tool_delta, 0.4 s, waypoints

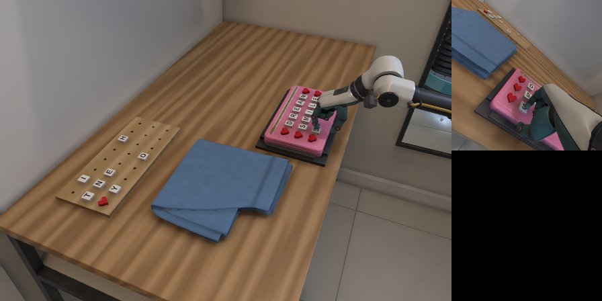R 284 646 854, -5 100 3, -92 -6 39, 18, tips 15 23 124, 15 69 125, 7 43 74, -10 40 66, -21 39 60. Base. Camera 710, 0 65 76, 100 0 0

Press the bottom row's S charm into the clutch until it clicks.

R502510477505500504501t501500500i500503501m500499500r500500500l500500500
